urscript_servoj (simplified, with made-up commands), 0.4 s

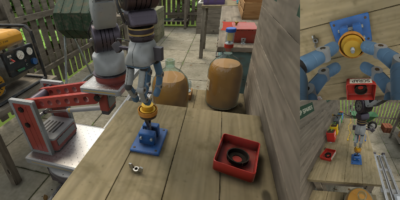R joints 51 19 104 0 56 -129, 632 -400 170, 1 -1 -100, 21 98 -1, 30, tips 18 -23 147, 18 23 147, -18 23 147, -18 -23 147. Torso joints 327. Base. Camera 804 -867 452, -28 81 -52, 95 30 -5
servoj([0.8898, 0.3337, 1.8203, 0.0015, 0.9784, -2.2519])
rq_move(193)
set_thumb([0.018, -0.023, 0.147])
set_index([0.018, 0.023, 0.147])
set_middle([-0.018, 0.023, 0.147])
set_ring([-0.018, -0.023, 0.147])
set_torso([0.327])
set_base([0.000, 0.000, 0.0000])

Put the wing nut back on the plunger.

servoj([0.9703, 0.4850, 1.6500, 0.0021, 1.0002, -2.3326])
rq_move(195)
set_index([0.018, 0.022, 0.147])
set_middle([-0.018, 0.024, 0.147])
set_base([0.000, 0.000, -0.0001])
